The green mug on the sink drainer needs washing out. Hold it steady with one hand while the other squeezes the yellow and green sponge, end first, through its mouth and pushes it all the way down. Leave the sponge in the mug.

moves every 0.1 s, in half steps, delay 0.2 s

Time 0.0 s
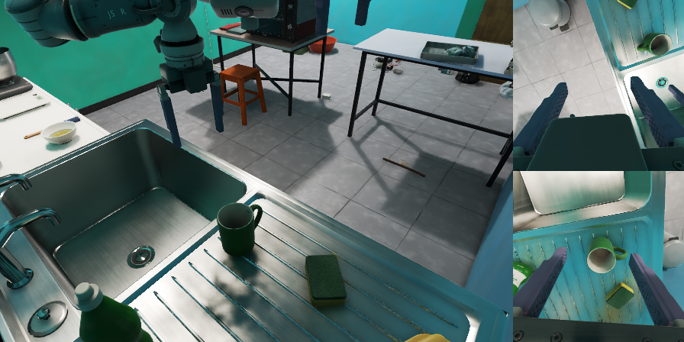C539 R469581374500600500583500555080e414524382 L534536384500600500416500445080e553498431

hold
R500500500500502500500 L500502498
R500500498500504498500 L500504496498502500500
R500498494504514492500 L498510490494504500500e508500506
R498496490506526484500 L495520482488508500500e516498510
R498494486513540474500 L493534468482512499500e518506513
R499494482519554469500 L491546458476516499500e518518509
R501494478527564465500 L492554450470520497500
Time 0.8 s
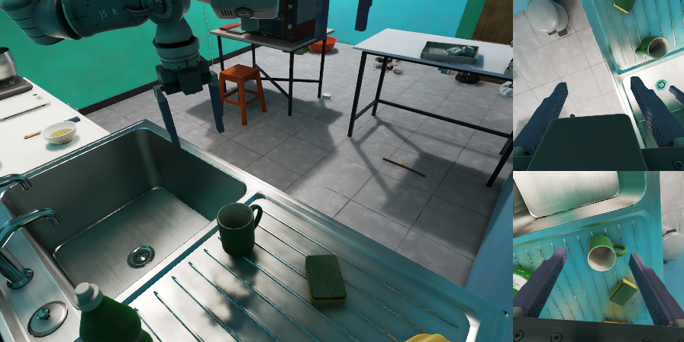C539 R469580373506600502588494546080e411523383 L533538382500600496415498448080e555498432

R501492478533566463500 L492556448468520495500
R501490474539566465500 L492558446466520495500
R503490472545564465500 L492558444466520493500
R505490472549562467500 L494558444466520491500
R505490472553560470500 L492556446468520491500
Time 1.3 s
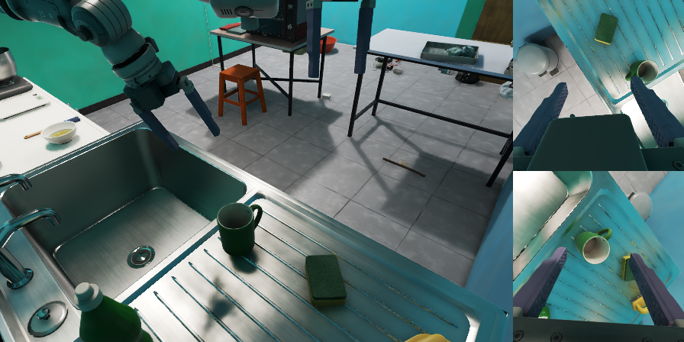C539 R468578368540591514592461488080e399512389 L531552369500596470407489464080e558506434

R505490472559556470500 L494556444466520491500
R505492472563550472500 L496554444466518489500
R507492474567544474500 L498554448468516487500
R507492474567538476500 L496552450468516487500
R505494476559530480500 L495544456472514487500
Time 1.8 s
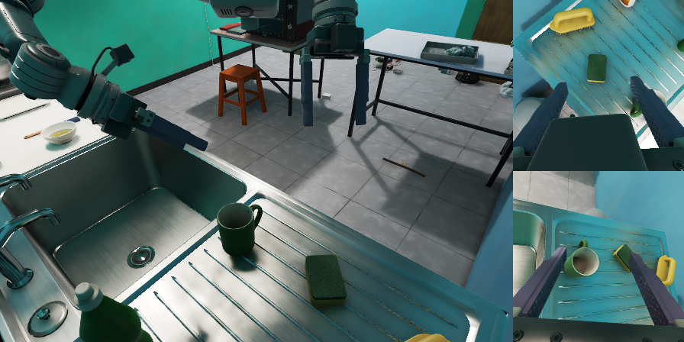C539 R469576360573564524557463426080e399517390 L529567354500583444402490485080e557517436

R503496480549522483500 L499534466478510489500
R502498486532514491500 L501522476486506494500
R502500494518506495500 L500514488492502498500
R500500496506502498500 L500506494496500498500
hold
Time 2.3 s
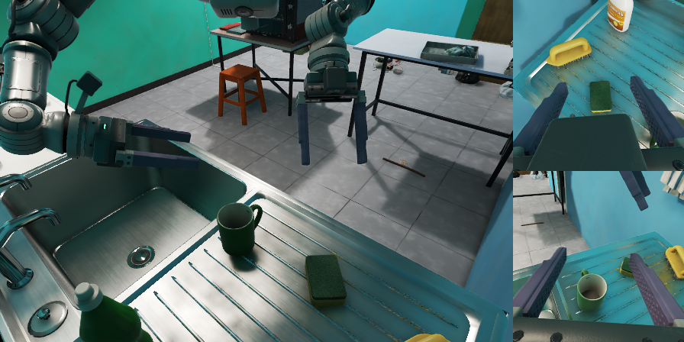C539 R470574355588537529532497405080e409529387 L528577344500569428400497498080e552526437

hold
hold
R500502500
R500508500e498504500 L500506500e502508502
R500518500e498514500 L500516500e502518502
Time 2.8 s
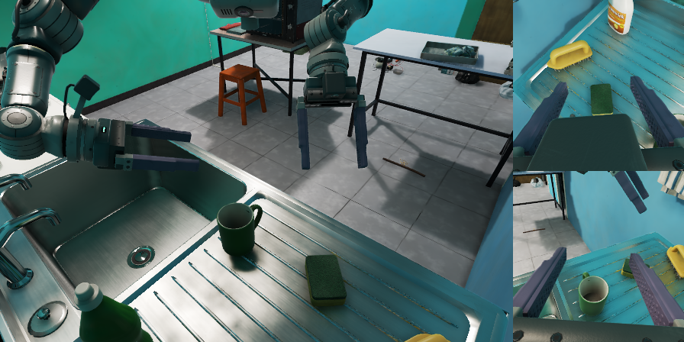C539 R470574354589535529531500405080e411529386 L528578344500568426400498498080e552526437

R500528500e498526500 L500528500e502528502
R500538500e500538500 L500538500e500538500
R500546500e502546500 L500546500e500546502
R500556500e508552500 L500556500e498552502
R500554500e506550500 L500554500e498550502
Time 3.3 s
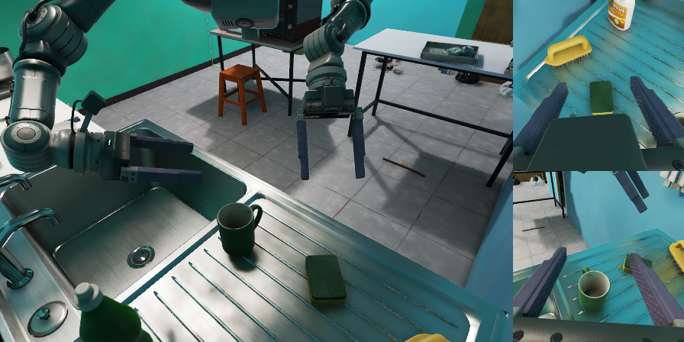C539 R470581354589536529531500405080e410534386 L528585344500568426400498498080e552532437

R500550500e504548500 L500550500e500546500
R500546500e500544500 L500544500e500544500
R500544500e500542500 L500542500e500544500
R500544500e500544500 L500544500e500544502
R500540500e498542500 L500542500e502542500
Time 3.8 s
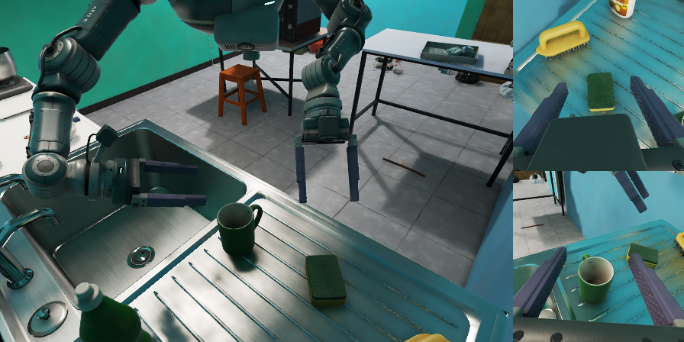C539 R470594354589536529531500405080e412547386 L528597344500568426400498498080e551545437

R500540500e498542500 L500542500e502542500
R500542498e500544500 L500542500e502544500
R500546500e502546500 L502546500e500546502
R500544500e500544500 L500544500e500544500
R500546500e500544500 L500544500e500544500
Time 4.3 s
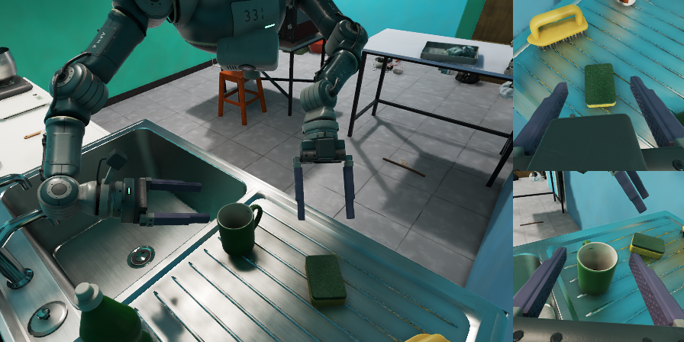C539 R470605354589536529531500405080e412559386 L528609344500568426400498498080e551556437

R500544500e498544500 L500542500e502544500
R500544500e500546500 L500546500e500546500
R500544500e498544502 L500544500e500544500
R500540500e496542502 L500540500e502542500
R500532500e490536502 L500532500e506538500
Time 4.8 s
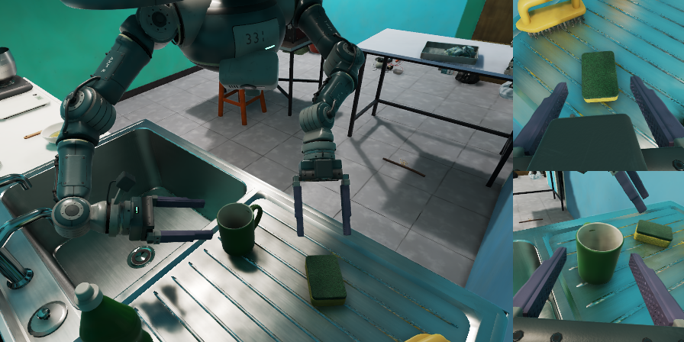C539 R470617354589536529531500405080e412571386 L528620344500568426400498498080e551568437

R500522500e492526502 L500520498e504526500
L500510498
R500502500 L500502500
hold
hold
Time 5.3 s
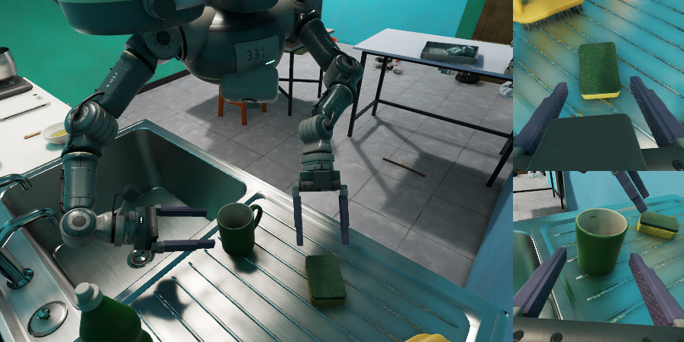C539 R470624354589536529531500405080e410579386 L528627344500568426400498498080e552576437

hold
R502502500 L500504498
R506504500 L500508496
R516510502 L500518494
R524516505 L502530490500502502500
R534522509 L500540484
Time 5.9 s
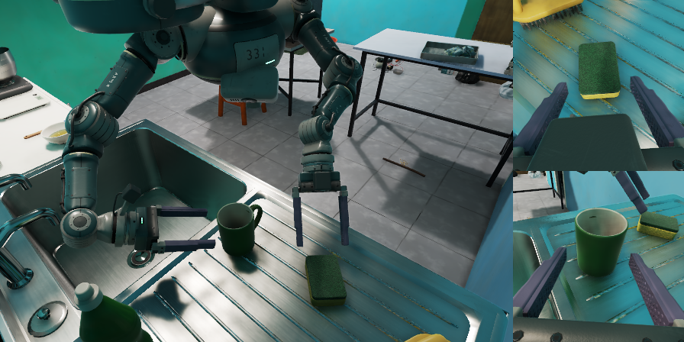C539 R471624354589536529531500405080e411579386 L528628343500568426400498498080e551576437

R540524511 L501544480
R536522511 L499542482
R528520509500502502482 L498534486500500500468
R518512505 L498522492
R510506504 L500512496
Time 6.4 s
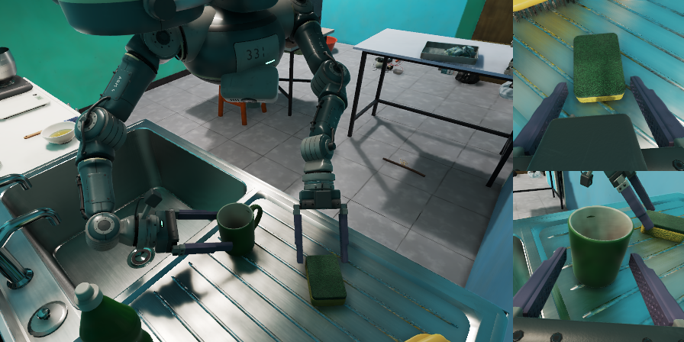C539 R479629356589535529531500405080e414582387 L528638339499568426400497499080e542579434

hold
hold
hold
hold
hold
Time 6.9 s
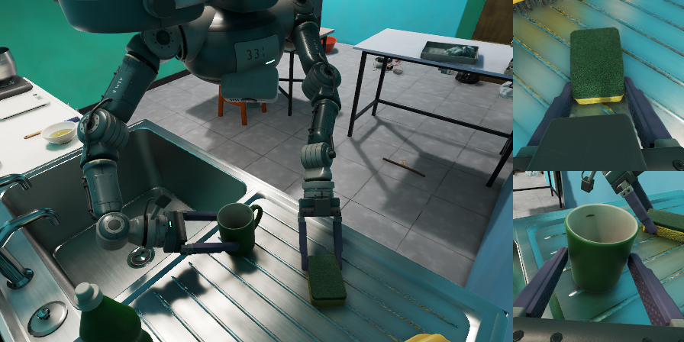C539 R482631357589536528530500405076e414583387 L528641338499568426400497499054e538579433

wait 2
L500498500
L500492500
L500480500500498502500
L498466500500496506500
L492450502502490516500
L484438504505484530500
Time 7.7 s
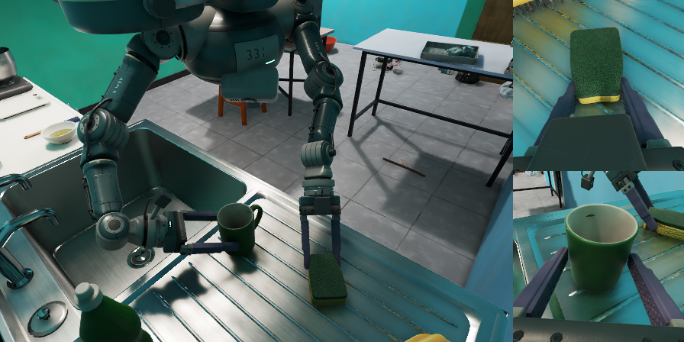C539 R482631357589536528530500405076e414583387 L528640338499568426400497499049e540579433

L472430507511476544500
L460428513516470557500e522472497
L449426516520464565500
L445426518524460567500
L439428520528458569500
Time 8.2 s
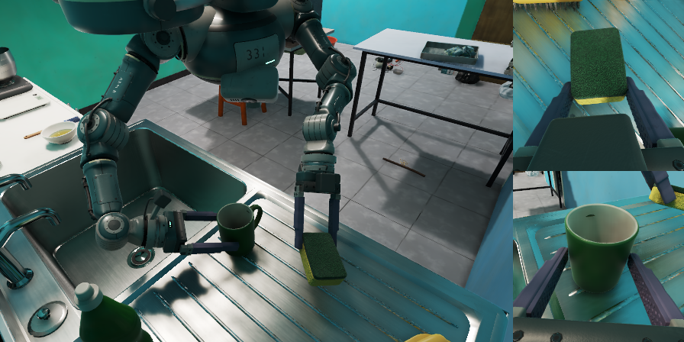C539 R482631357589536528530500405076e414583387 L523623340490571431408467480062e547574434

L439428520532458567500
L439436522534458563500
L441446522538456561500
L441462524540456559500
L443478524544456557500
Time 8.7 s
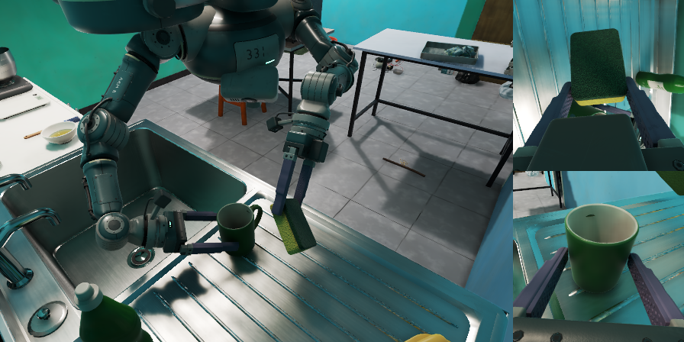C539 R482631357589536528530500405076e414583387 L508604345469576443455436438058e545569431

L443492526548454556500
L443496526550456552500e478498495
L447500526549458546500
L453500525547462539500
L459500521539470531500
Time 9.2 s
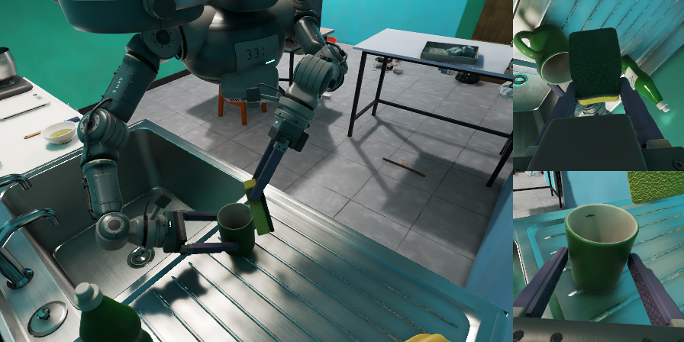C539 R482631357589536528530500405076e414583387 L492598352450576459516461409049e539567428

L472500515529480523500
L482500509518488513500
L492500506508494506500
L498500502502498502500
L500500500
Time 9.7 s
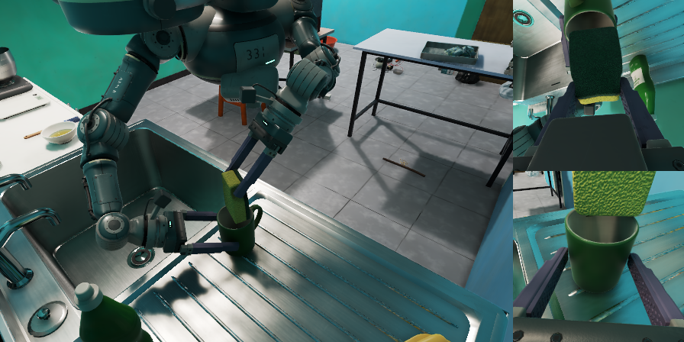C539 R482631357589536528530500405076e414583387 L483598357440574469543498410049e534568427

hold
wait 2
L500502500
L500506500
L498516498500500502500
L498526498
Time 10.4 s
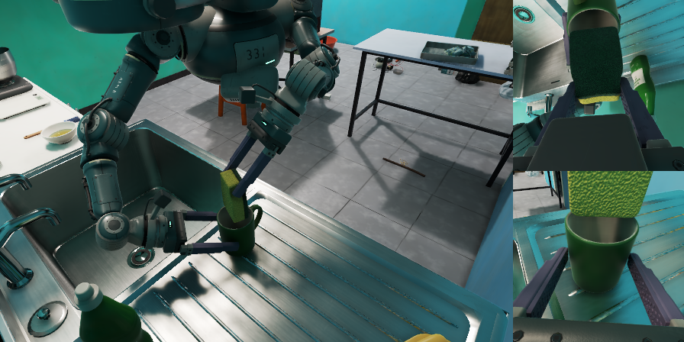C539 R482631357589536528530500405076e414583387 L483598357440574469544499410049e534568427

L498540500
L500550500
L502556500
L502554500
L500544500
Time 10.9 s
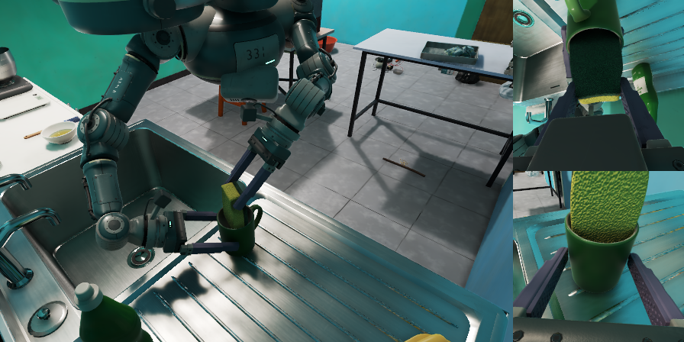C539 R482631357589536528530500405076e414583387 L483608357439573469544499410049e533572428

L500534500
L500522500
hold
L500504500
hold
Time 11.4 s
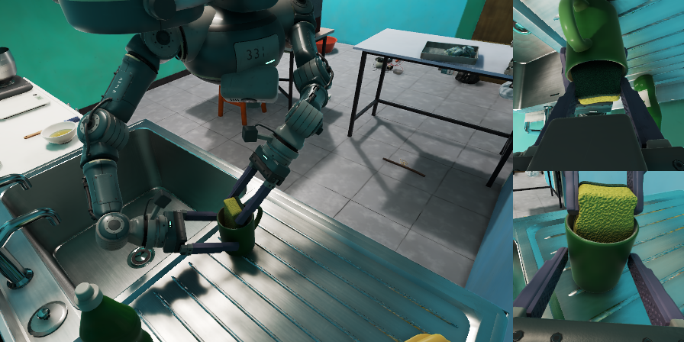C539 R482631357589536528530500405076e414583387 L483617357439573469544499410049e531575430

hold
hold
L500500500498500500523
hold
hold
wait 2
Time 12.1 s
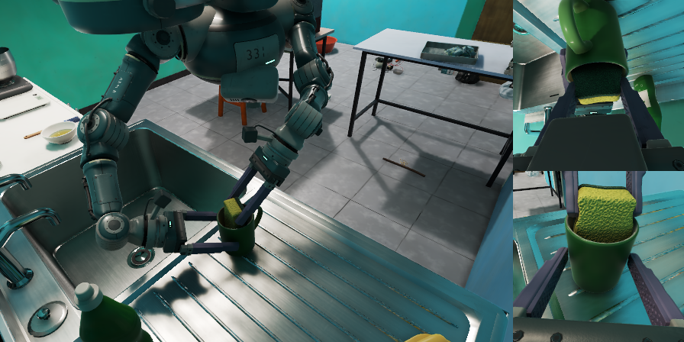C539 R482631357589536528530500405076e414583387 L483617357439573469544499410049e532576430

hold
hold
hold
L500492500
L498478500
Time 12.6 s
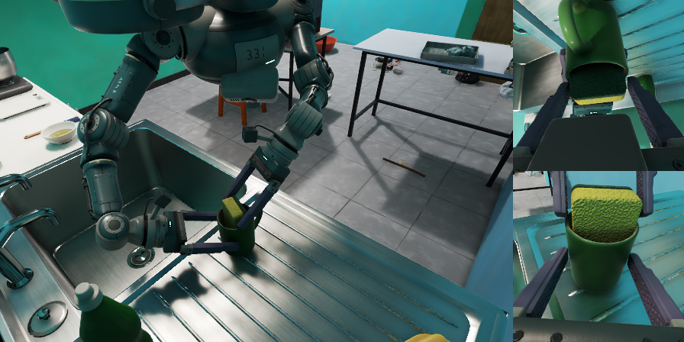C539 R482631357589536528530500405076e414583387 L483617357439573469544499410072e532576430

L498468498
L498464498
L498470500502500500460
L498484500502500500460
L498494500500500500460
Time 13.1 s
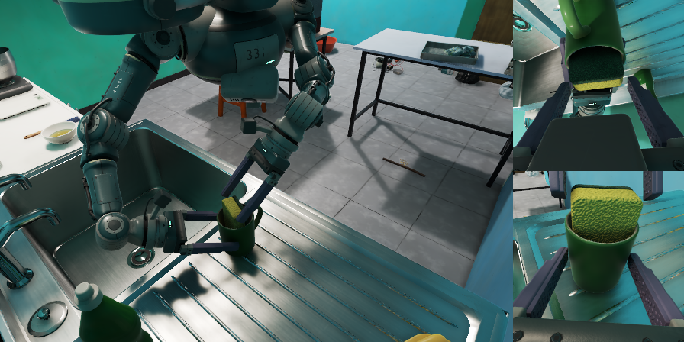C539 R482631357589536528530500405076e414583387 L482612357439573469544498410072e532574429

L500498500
L502500500500500500460
L500504500500500502463
L500514500
L500528500
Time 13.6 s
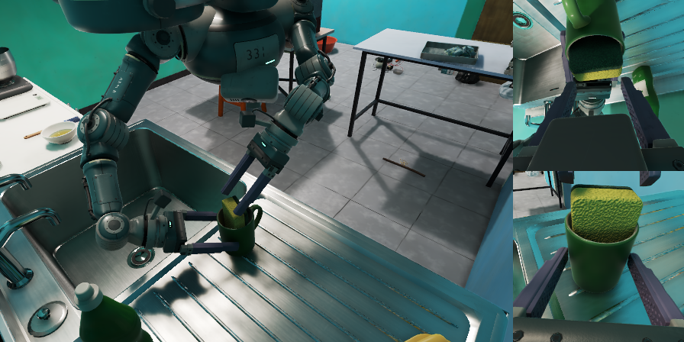C539 R482631357589536528530500405076e414583387 L482609357439573469544499410052e532573429

L500536500
L500538500
L500532500
L500520500
L502512500
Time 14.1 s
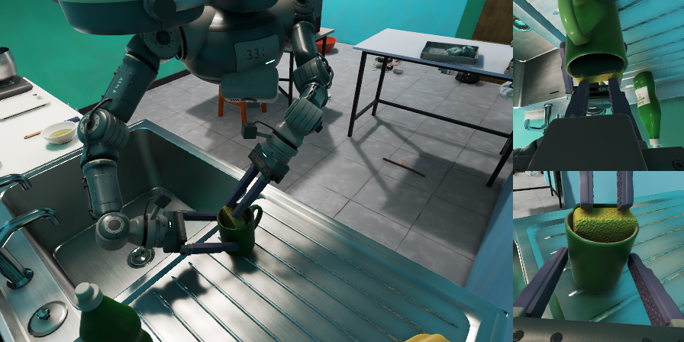C539 R482631357589536528530500405076e414583387 L482615357438572469544499410024e531575430

hold
hold
hold
R500500500500500500510 L500492500
L502478500
